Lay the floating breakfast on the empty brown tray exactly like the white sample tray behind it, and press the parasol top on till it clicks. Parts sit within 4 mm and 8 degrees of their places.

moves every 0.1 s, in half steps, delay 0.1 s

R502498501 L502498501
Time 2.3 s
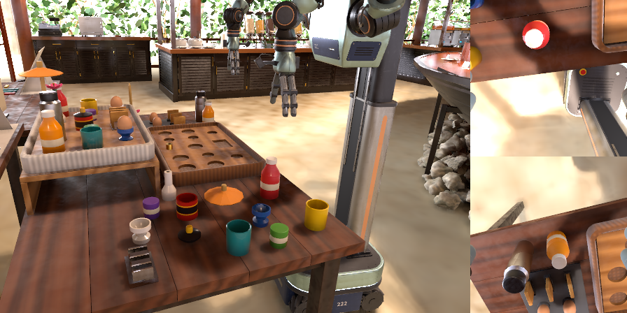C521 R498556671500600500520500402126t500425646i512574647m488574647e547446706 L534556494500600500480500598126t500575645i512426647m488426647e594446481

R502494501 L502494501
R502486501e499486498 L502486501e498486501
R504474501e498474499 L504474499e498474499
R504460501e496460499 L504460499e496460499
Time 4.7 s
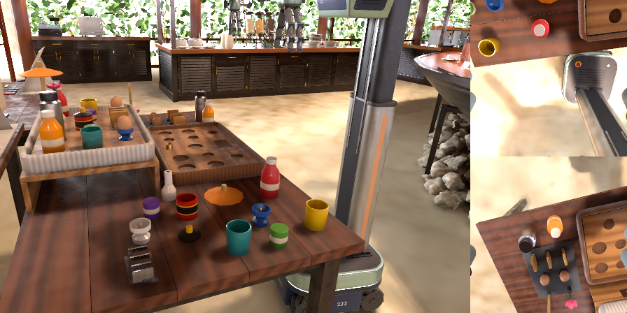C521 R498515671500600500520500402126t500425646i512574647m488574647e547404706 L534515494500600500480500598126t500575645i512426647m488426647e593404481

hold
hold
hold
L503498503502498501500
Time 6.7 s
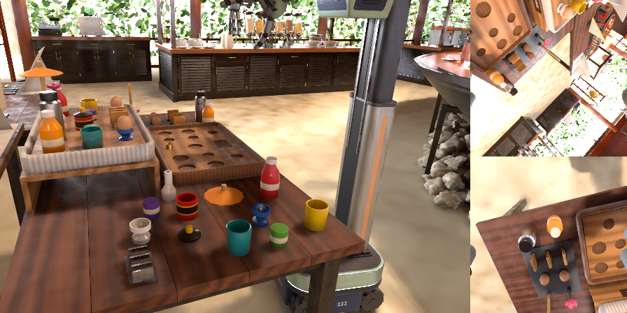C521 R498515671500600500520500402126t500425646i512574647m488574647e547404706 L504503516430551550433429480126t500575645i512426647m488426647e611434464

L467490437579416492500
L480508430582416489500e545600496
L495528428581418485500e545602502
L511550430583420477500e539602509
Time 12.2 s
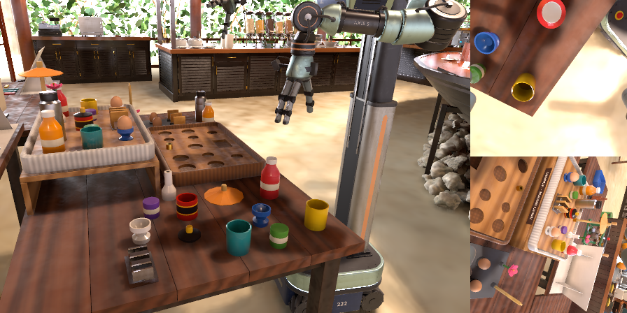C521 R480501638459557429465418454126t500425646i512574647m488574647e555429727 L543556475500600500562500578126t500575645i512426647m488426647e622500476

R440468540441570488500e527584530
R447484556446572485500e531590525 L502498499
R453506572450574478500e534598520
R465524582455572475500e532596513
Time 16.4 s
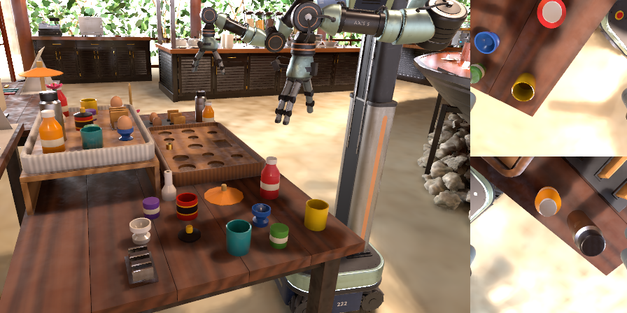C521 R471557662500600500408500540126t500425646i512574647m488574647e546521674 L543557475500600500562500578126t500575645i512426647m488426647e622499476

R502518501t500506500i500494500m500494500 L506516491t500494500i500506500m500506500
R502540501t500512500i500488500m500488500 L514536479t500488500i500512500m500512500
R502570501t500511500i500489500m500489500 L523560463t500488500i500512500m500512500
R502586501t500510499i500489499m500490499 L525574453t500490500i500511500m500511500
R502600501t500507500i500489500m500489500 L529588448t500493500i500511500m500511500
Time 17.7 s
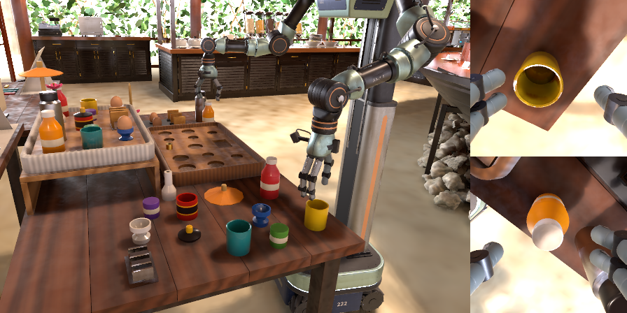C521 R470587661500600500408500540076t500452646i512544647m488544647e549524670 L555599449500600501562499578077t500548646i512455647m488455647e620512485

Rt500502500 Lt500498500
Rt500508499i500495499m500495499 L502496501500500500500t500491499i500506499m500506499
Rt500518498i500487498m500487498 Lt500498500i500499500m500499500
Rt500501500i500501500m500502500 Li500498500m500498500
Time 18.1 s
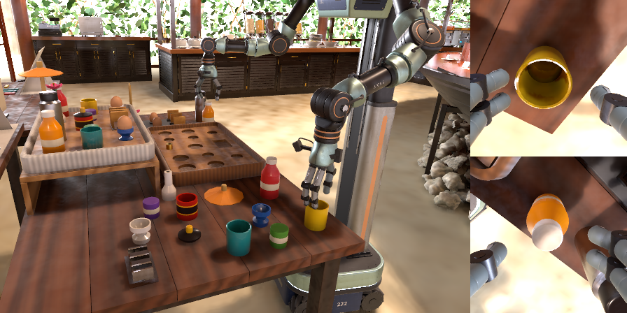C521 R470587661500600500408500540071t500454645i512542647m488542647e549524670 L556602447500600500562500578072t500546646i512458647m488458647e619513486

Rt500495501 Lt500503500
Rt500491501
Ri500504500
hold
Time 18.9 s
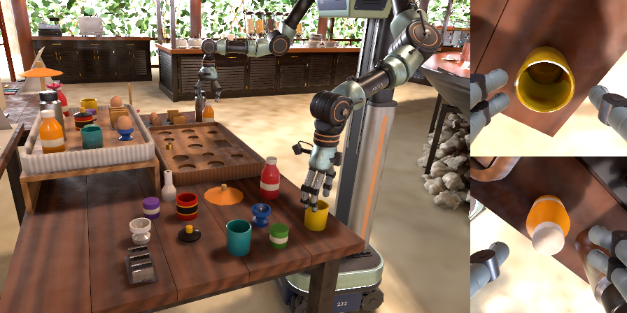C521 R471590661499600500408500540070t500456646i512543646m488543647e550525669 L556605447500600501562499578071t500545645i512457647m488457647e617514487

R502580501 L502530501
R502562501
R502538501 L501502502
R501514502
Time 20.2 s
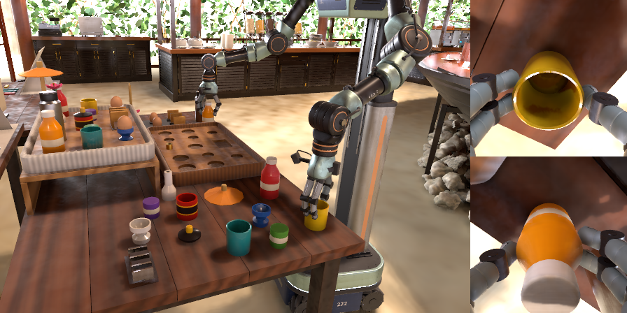C521 R471606661499600500408499540049t500466646i512532647m488532647e547523666 L556610446500600500562500578050t500534646i512467647m488467647e613516490

Rt500513496i500491497m500492497 Lt500488497i500508498m500509498
Rt500514496i500490497m500490497 Lt500487497i500509498m500510498
Rt500515496i500488497m500488497 L500486500t500485497i500512498m500513498
R502498501i500488498m500488498 L498464501
R502490501 L488438507
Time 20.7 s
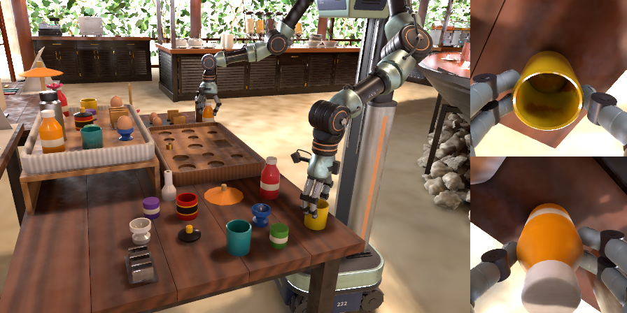C521 R471606661499600500408500540048t500468645i512532646m488532646e547524666 L555609446500600500562501578049t500533645i512468646m488467647e613516489

R502472499 L468418518500502500500
R506448493500498500500 L444410530500504500500
R513426481500496500500 L428420543500506500500
R522418465500492500500 L418434550502506501500
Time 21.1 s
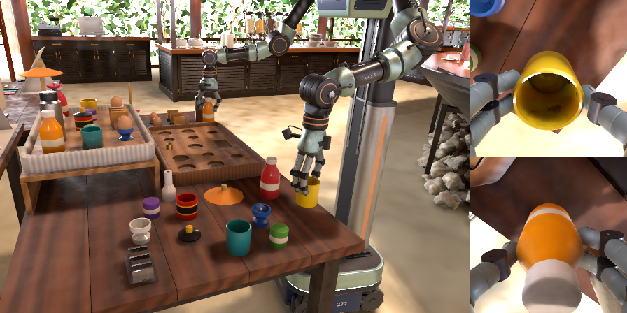C521 R471599660499600500408499539047t500468645i512532646m488532646e549524667 L547593450500600499564501577049t500533645i512468646m488467647e616512486

R529420448500490500500 L410446556502508501500
R536430435500488500500 L409456560500508500500
R543444427501486498500 L409464567500508500500
R543462427499484498500 L412470571500508500500
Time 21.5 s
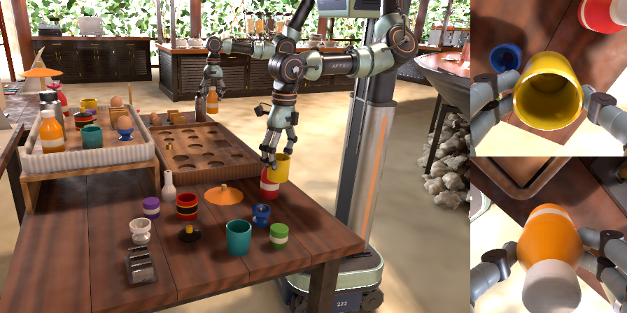C521 R476586650499600500406499533047t500468645i512532646m488532646e556528663 L531584460499600500567500574049t500533645i512468646m488467647e605517491

R539484434498486499500 L413474578500510500500
R527508455500490500500 L418480579500510500500
R517524476 L418482588500510500500
R506526491 L423488593500508500500
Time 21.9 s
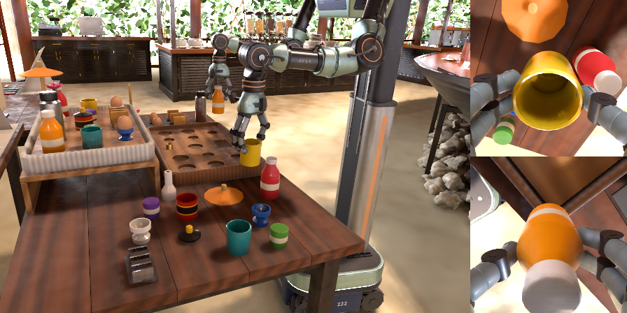C521 R484582637499600500403499524047t500468645i512532646m488532646e562531653 L513579475500600500572500570049t500533645i512468646m488467647e589521502

R502514499 L428496597498508501500
L436502597498510501500
L439508602500510500500
L446516599500508500500
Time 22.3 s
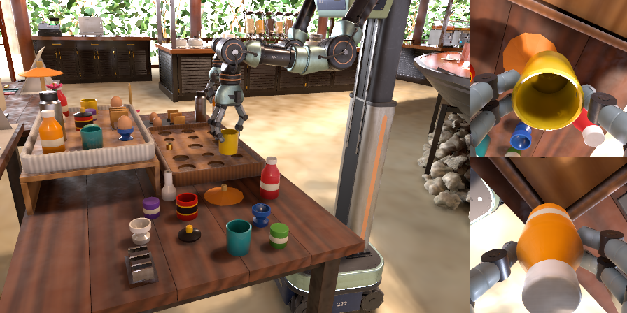C521 R484586635499600500403500523047t500468645i512532646m488532646e563531652 L496579497500600499577501564049t500533645i512468646m488467647e575522517

L453530595499508502500
L466540580499506502500
L482546551500504500500
L494536523
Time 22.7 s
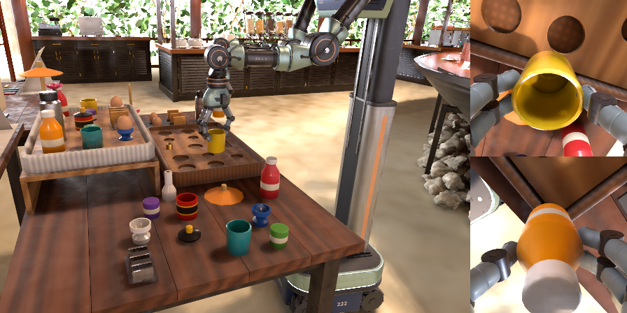C521 R484586636499600500403500523047t500468645i512532646m488532646e563531652 L488585513500600500580501561049t500533645i512468646m488467647e566520530

hold
L502502501
hold
hold
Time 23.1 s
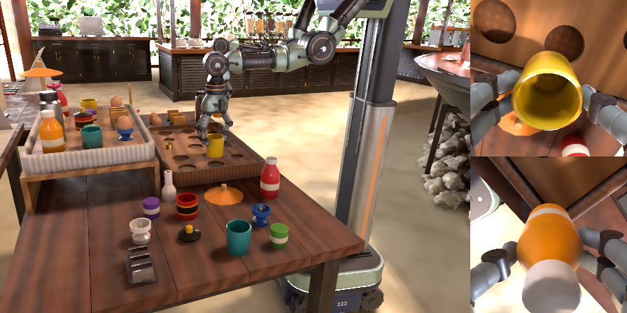C521 R484586635499600500403500523047t500468645i512532646m488532646e563531652 L486590516500600500580500560049t500533645i512468646m488467647e564519532

B500499497
B501497488
B503493474
B505489458
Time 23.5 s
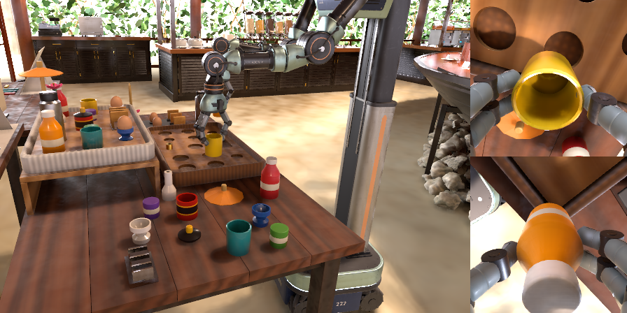C521 R485586639499600500403499526047t500468645i512532646m488532646e563531653 L484590519500600500581500558049t500533645i512468646m488467647e563519533

R500500506 B506485445
B507483435
B507480428
B507479423
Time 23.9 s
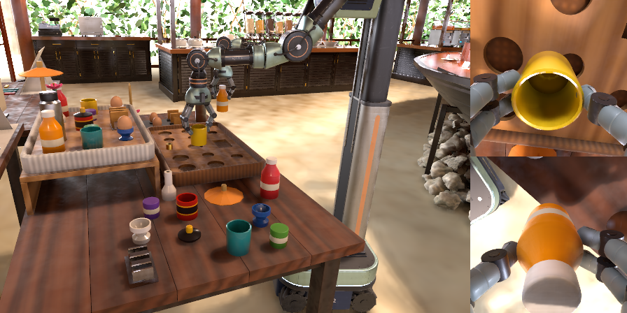C521 R488586665500600500409500541047t500468645i512532646m488532646e568531665 L468590547500600500589500545049t500533645i512468646m488467647e550519546

B507479422
B507480425
B507482431
B506484440
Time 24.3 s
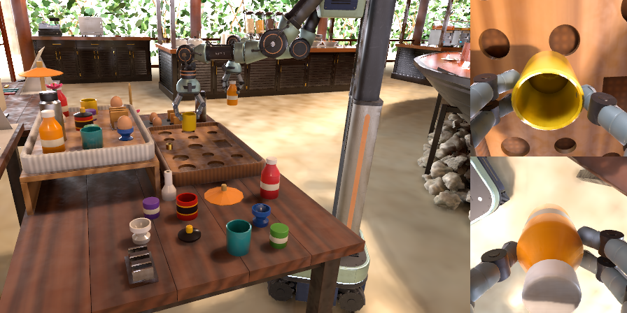C521 R501586700499600500420500559047t500468645i512532646m488532646e578531682 L456590589500600500597500524049t500533645i512468646m488467647e535519570

B505488453
B503491467
L504496495502500501500 B502496483
hold
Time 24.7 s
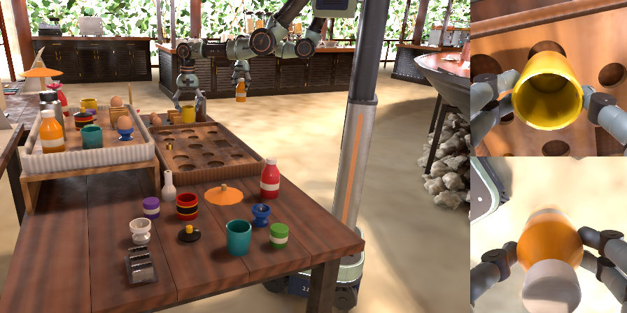C521 R511586718499600500428500569047t500468645i512532646m488532646e587531692 L453590613500600499599500512049t500533645i512468646m488467647e528519587

L502498492
hold
hold
hold
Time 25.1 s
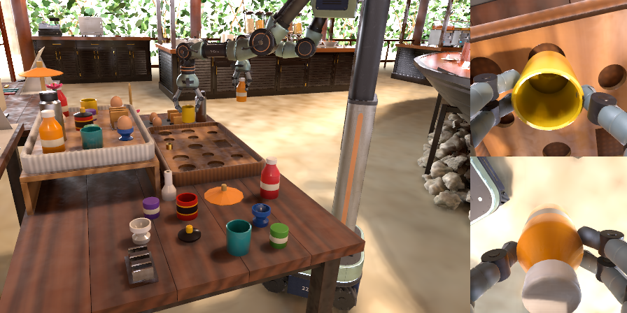C521 R511586717499600500428499569047t500468645i512532646m488532646e587531692 L453590612500600500599500512049t500533645i512468646m488467647e528519588

hold
hold
hold
L502500499
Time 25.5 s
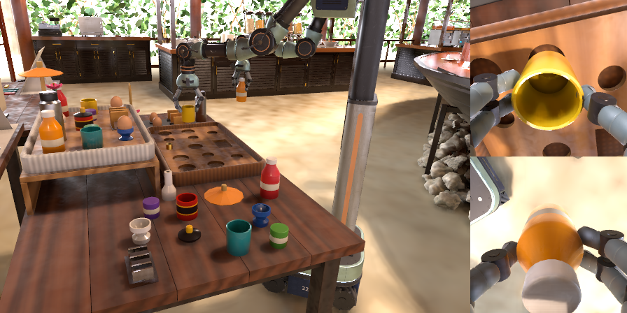C521 R511586718499600500428500569047t500468645i512532646m488532646e587531692 L453590613500600500599500512049t500533645i512468646m488467647e528519588

L503516497
L501534496
L501544496
L501542496
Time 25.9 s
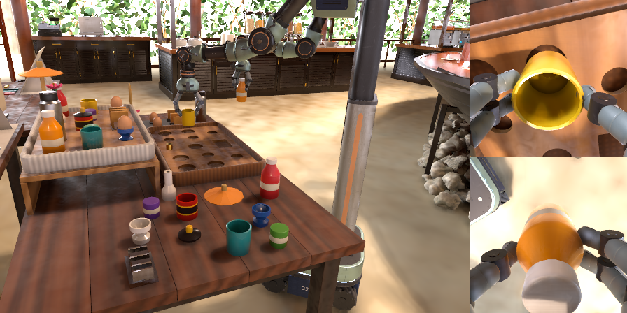C521 R511586717499600500428500569047t500468645i512532646m488532646e587531692 L453595612500600500599500512049t500533645i512468646m488467647e527518588

L503526497
hold
hold
hold
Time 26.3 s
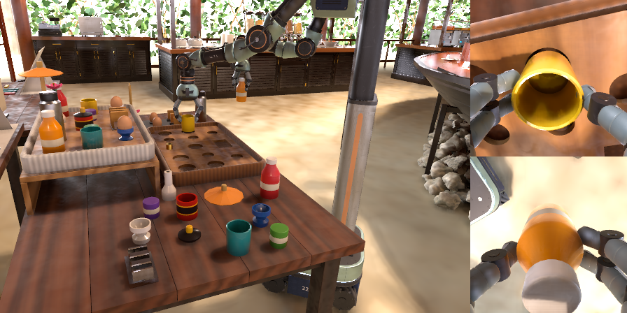C521 R511586717499600500428500569047t500468645i512532646m488532646e587531692 L452600612500600500599500512049t500533645i512468646m488467647e525517588

hold
L502500501498502501500
L499504502
L501506502
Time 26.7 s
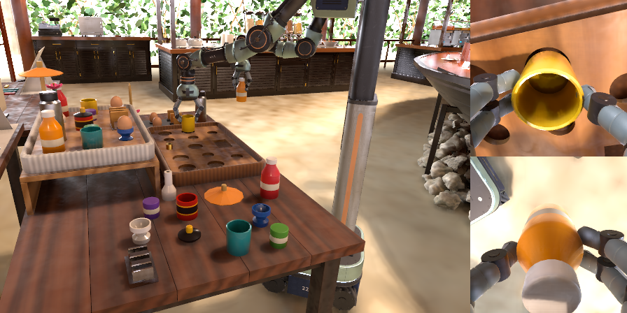C521 R511586717499600500428500569047t500468645i512532646m488532646e587531692 L452601612499600499599501511049t500533645i512468646m488467647e525517588

L502506501
L504506499
L502506499
L502508499
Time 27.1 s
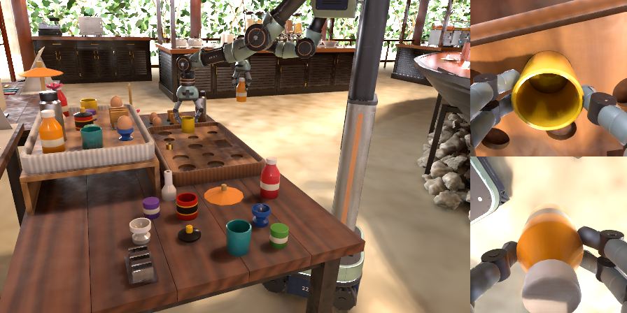C521 R511586717499600500428500569047t500468645i512532646m488532646e587531692 L452603613499600499599501511049t500533645i512468646m488467647e524515589

L502506499
L502502499
hold
hold
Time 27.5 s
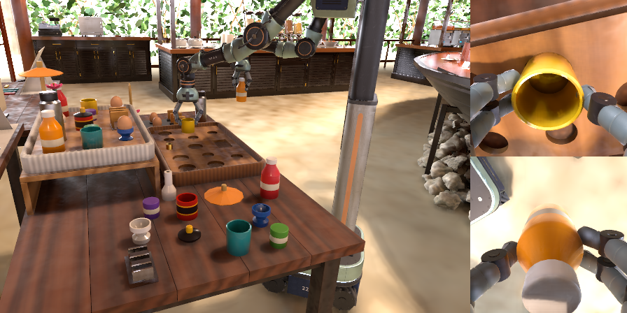C521 R511586717499600500428500569047t500468645i512532646m488532646e587531692 L452604613499600499599501511049t500533645i512468646m488467647e523514590

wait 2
L504498499t500489498i500508499m500510498
Lt500496500i500503500m500503500
Lt500501500i500499500m500499500
Lt500502500i500498500m500498500
Lt500503500i500497500m500497500
Lt500504500i500496500m500496500
Lt500509500i500490500m500491500
Li500492500m500493500
hold
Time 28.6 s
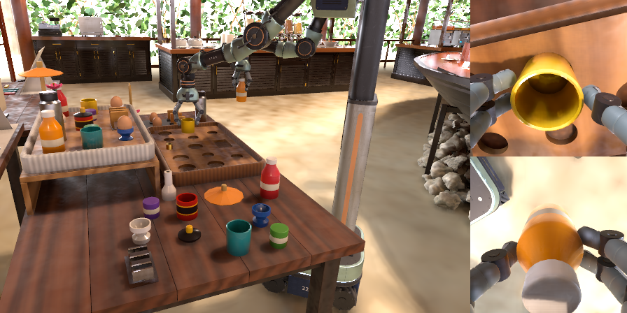C521 R511586717499600500428500569047t500468645i512532646m488532646e587531692 L452604613499600499599501511060t500539646i512462647m488461647e522514590

hold
L502494499
L502478499
L502462499
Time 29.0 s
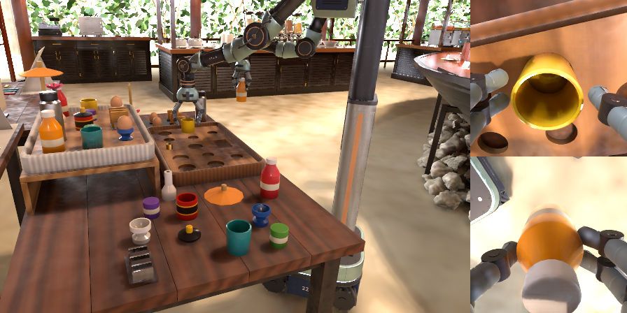C521 R511586717499600500428500569047t500468645i512532646m488532646e587531692 L452604613499600499599501511070t500544645i512457647m488457647e523514590

L506450500502498501500
L512448501508494500500
L526458505516490502500
L535470509522486502500
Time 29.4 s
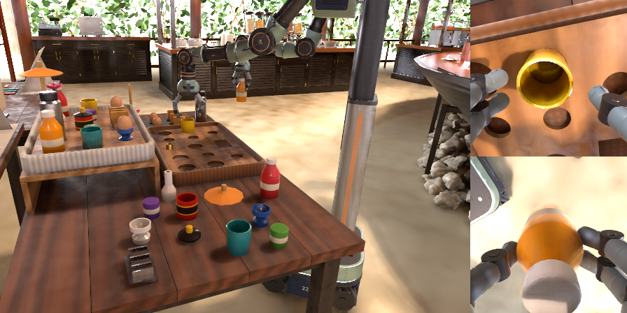C521 R511586718499600500428500569047t500468645i512532646m488532646e587531692 L453594613499600503599501514071t500544645i512457647m488457647e528519588

L541484511526482503500
L537490510528482505500
L533496509524486504500
L523496508516490502500
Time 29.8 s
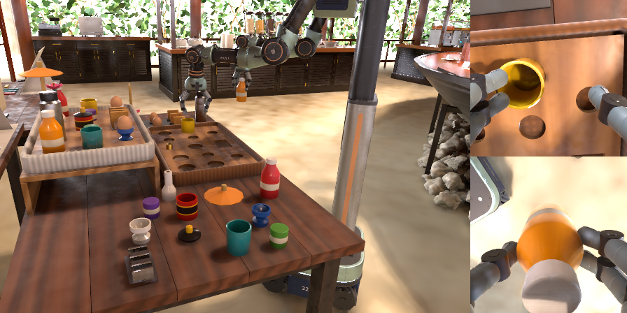C521 R511586717499600500428500569047t500468645i512532646m488532646e587531692 L461591616494598520597501525071t500544645i512457647m488457647e539526581

hold
L504498501504498501500
hold
hold
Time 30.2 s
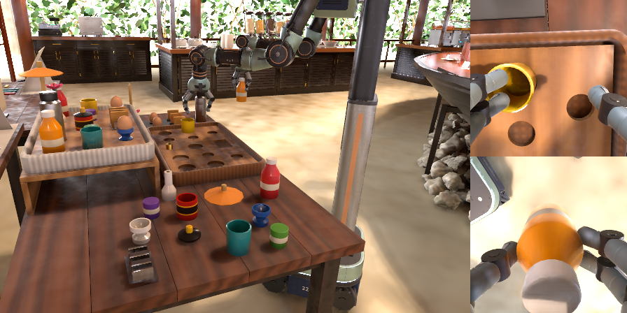C521 R511586717499600500428500569047t500468645i512532646m488532646e587531692 L462591617493597525596500528071t500544645i512457647m488457647e543528579

hold
B500504505
L502498499 B500510515
B499519527
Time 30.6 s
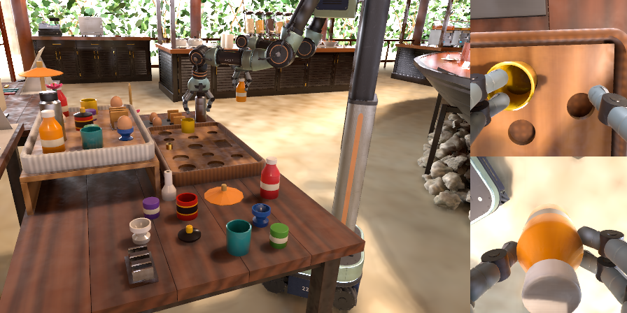C521 R510586716499600500427500568047t500468645i512532646m488532646e587531692 L462591615492597525596500529071t500544645i512457647m488457647e543529578

B499526537
B498534548
B498540556
B496546566
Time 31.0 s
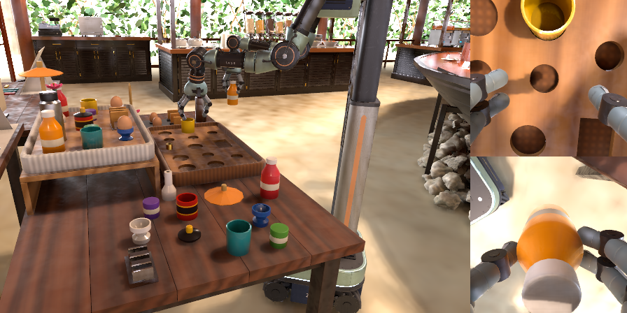C521 R497586693499600500420500560047t500468645i512532646m488532646e578531680 L461591588490597524592500540071t500544645i512457647m488457647e545529562

B496550573
B495552577
B495557583
B495558584
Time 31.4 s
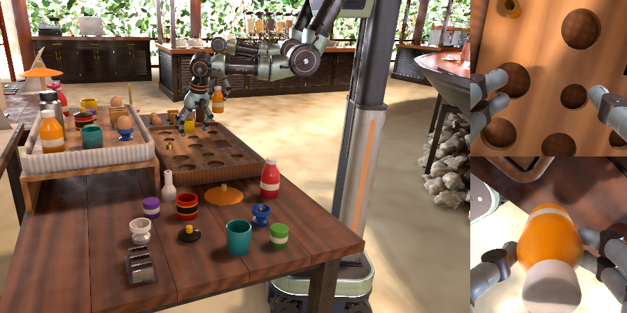C521 R481586649500600500409500542047t500468645i512532646m488532646e563531653 L468591538485597521581500558071t500544645i512457647m488457647e555529531

B495559585
B495558583
B495556581
B495553577
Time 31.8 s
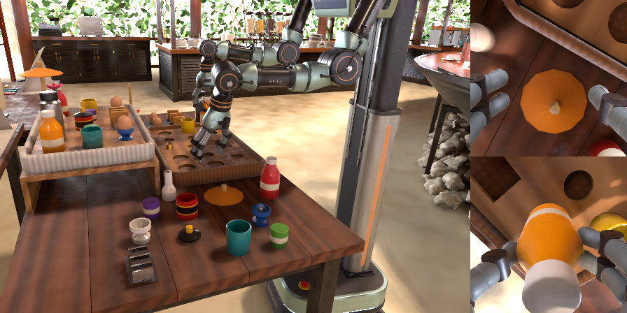C521 R474586593500600500402500519047t500468645i512532646m488532646e552531618 L488591482480597517565500576071t500544645i512457647m488457647e574529497

B495549571
B496545565
B497539557
B498532548
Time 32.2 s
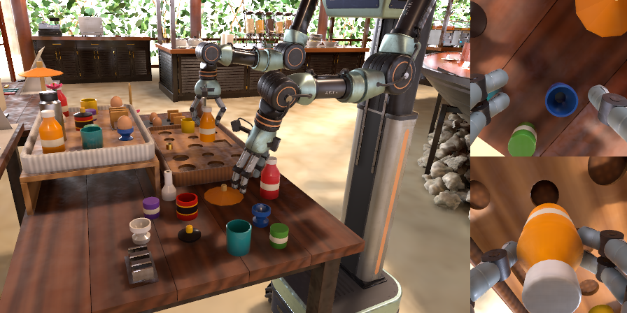C521 R479586548499600500400499499047t500468645i512532646m488532646e551531586 L514591442477596513549500587071t500544645i512457647m488457647e596529473

B499526537
B500518525
B500511515
hold
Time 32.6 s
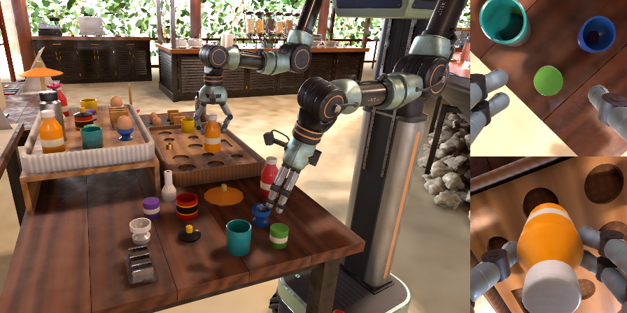C521 R485586526499600500401499489047t500468645i512532646m488532646e552531569 L530591424476596511540500592071t500544645i512457647m488457647e610529461

hold
hold
hold
hold
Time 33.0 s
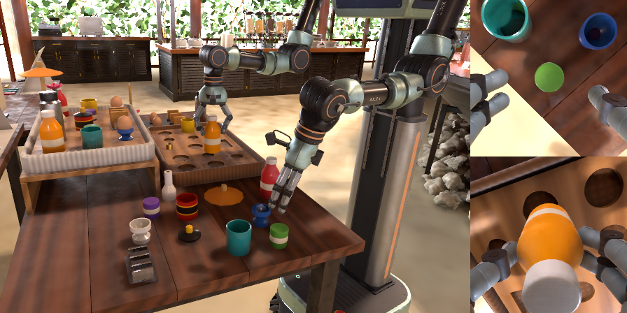C521 R484586526500600500401500489047t500468645i512532646m488532646e553531567 L530591424476597510540500592071t500544645i512457647m488457647e612529460

hold
R486494490
R465494482
R438496469
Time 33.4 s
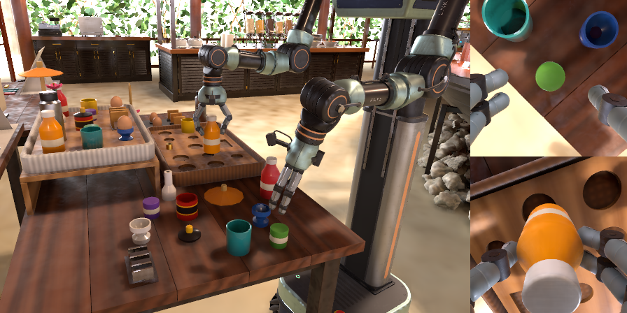C521 R483586524500600500401500489047t500468645i512532646m488532646e552530567 L530591423476596510540500592071t500544645i512457647m488457647e612529460

R424504461
R424518459
R439530465
R465538478
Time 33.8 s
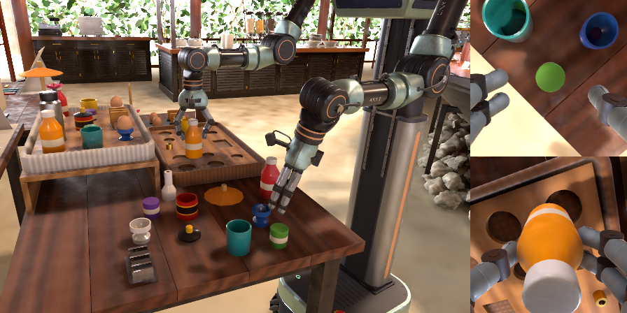C521 R468589516500600500401500489047t500468645i512532646m488532646e538523559 L530591423476597510540500592071t500544645i512457647m488457647e612529460

R486534492
R500522500
hold
R502498501
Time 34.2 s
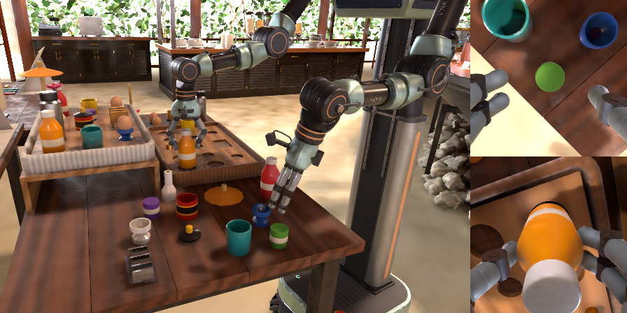C521 R464595514500600500401500489047t500468645i512532646m488532646e531517555 L530591423476597510540500592071t500544645i512457647m488457647e612529460

hold
hold
hold
hold
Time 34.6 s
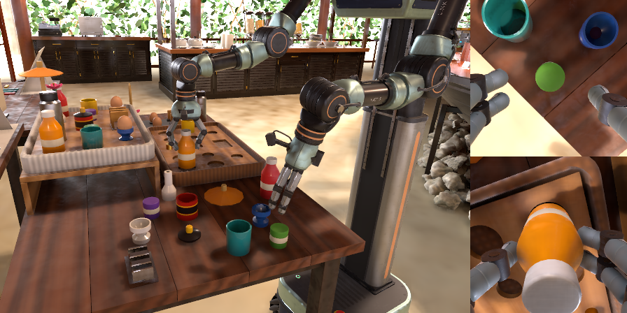C521 R464595514500600500401500489047t500468645i512532646m488532646e531517555 L530591423476597510540500592071t500544645i512457647m488457647e612529460

R504494501
hold
hold
hold
L500510506t500495500i500505500m500505500
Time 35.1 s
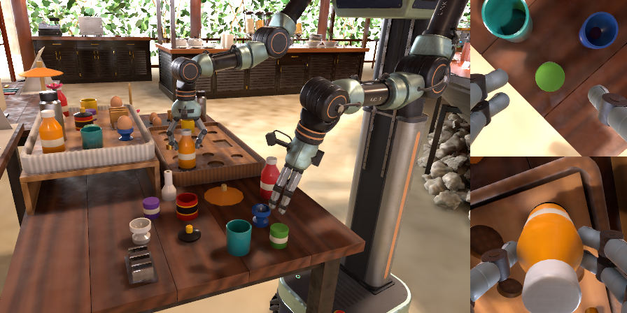C521 R464595514500600500401500489047t500468645i512532646m488532646e531517555 L530591423476597510540500592071t500544645i512457647m488457647e612529460

L501526511
L501548511t500495500
L502564507t500499500i500501500m500500499
L501574504t500496500i500503500m500503500
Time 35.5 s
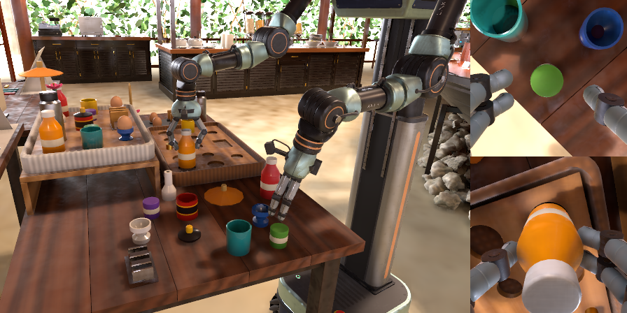C521 R464595514500600500401500489047t500468645i512532646m488532646e531517555 L530599425476597511540500592062t500540645i512461647m488461647e611529461

L501572502t500498500m500503500
L502556501t500497500
L502534501t500499500i500501500m500501500
L504516501i500501500
